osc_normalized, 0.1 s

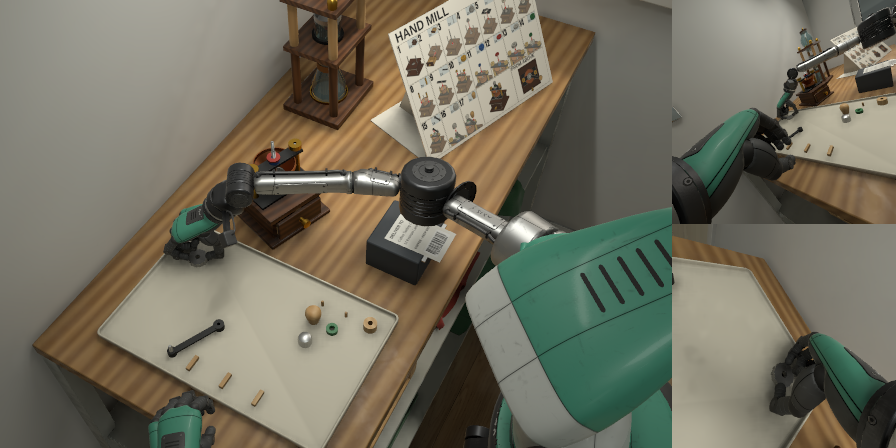R 738 -266 857, 0 1 -100, 96 28 0, 19, tips 17 21 107, 17 68 108, 6 44 74, -9 40 66, -21 39 60. L 564 85 968, 1 -55 -83, -41 76 -51, 16, tips 15 -32 124, 21 -62 125, 4 -62 125, -13 -63 122, -28 -65 109. Base. Camera 256 473 2004, 16 -61 -78, -97 -25 -1

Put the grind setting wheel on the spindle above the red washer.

[0.000, 0.000, 0.000, 0.000, 0.000, 0.000, 0.93, 0.000, 0.000, 0.000, 0.000, 0.000, 0.000, 0.000, 0.000, 0.000, 0.000, -0.005, -0.008, 0.006, 0.000, -0.007, 0.000, 0.000, 0.000, 0.000, 0.000, 0.000, 0.67, 0.000, 0.000, 0.000, 0.000, 0.000, 0.000, 0.000, 0.000, 0.000, 0.000, 0.000, 0.000, 0.000, 0.000, 0.000, 0.000, 0.000, 0.000]
